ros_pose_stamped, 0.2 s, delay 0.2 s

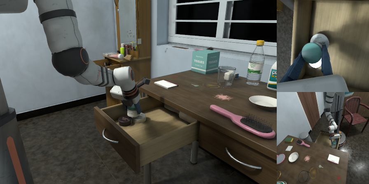R 355 -327 684, 43 -14 -89, -36 -93 -3, 54. Camera -427 -505 1079, 91 20 -36, 21 -98 -2
pose: {position: {x: 0.3548, y: -0.3266, z: 0.6840}, orientation: {x: 0.955, y: -0.183, z: 0.233, w: 0.028}}
gripper: {position: 0.0539}

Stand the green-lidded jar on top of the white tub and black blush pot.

pose: {position: {x: 0.3546, y: -0.3264, z: 0.6742}, orientation: {x: 0.955, y: -0.183, z: 0.233, w: 0.027}}
gripper: {position: 0.0415}
